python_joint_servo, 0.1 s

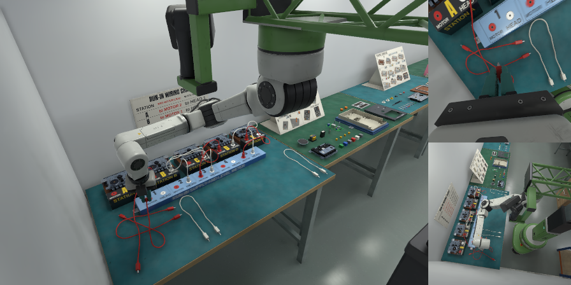R joints 4 61 -93 97 -132 95 112, 653 325 158, 23 -7 -97, -32 -95 -1, 12. Torso joints 537. Base. Camera -74 448 812, 73 -43 -53, -54 -84 -5
arm.servo_j([0.073, 1.062, -1.631, 1.698, -2.308, 1.664, 1.951])
arm.gripper.move(0.012)
torso.move(0.537)
base.move(0.000, 0.000, 0.000)

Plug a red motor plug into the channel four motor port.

arm.servo_j([0.217, 0.995, -1.644, 1.832, -2.273, 1.736, 2.160])
arm.gripper.move(0.000)
torso.move(0.536)
